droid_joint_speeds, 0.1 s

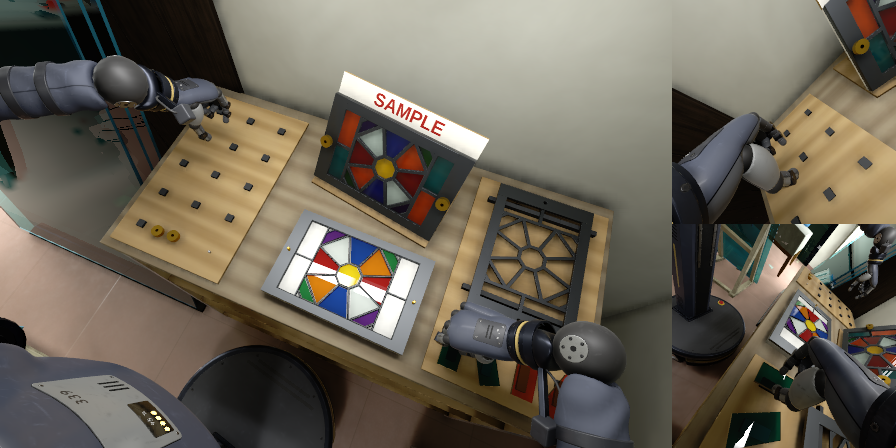R joints 34 64 -34 99 106 -87 -75, 431 -315 48, 0 0 -100, -15 99 0, 8, tips 15 31 124, 15 63 125, 7 44 64, -10 41 58, -22 41 52. L joints 93 68 -97 112 61 -60 51, 550 304 113, 0 0 -100, -100 3 0, 25, tips 15 -19 124, 15 -75 126, 6 -43 74, -10 -40 66, -21 -39 59. Torso joints 671. Base. Camera 270 -194 708, 34 25 -91, 54 -84 -3

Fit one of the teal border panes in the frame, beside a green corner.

[0.11, 0.06, -0.12, 0.00, 0.07, 0.03, 0.00, 1.00, 0.000, 0.000, 0.000, 0.000, 0.000, 0.000, 0.001, 0.010, -0.015, 0.000, 0.000, 0.000, 0.000, 0.000, 0.000, 0.00, 0.00, 0.00, 0.01, -0.01, 0.00, 0.01, 0.74, 0.000, 0.000, 0.000, 0.000, 0.000, 0.000, 0.000, 0.000, 0.000, 0.000, 0.000, 0.000, 0.000, 0.000, 0.000, 0.002, 0.000, 0.000, 0.00]
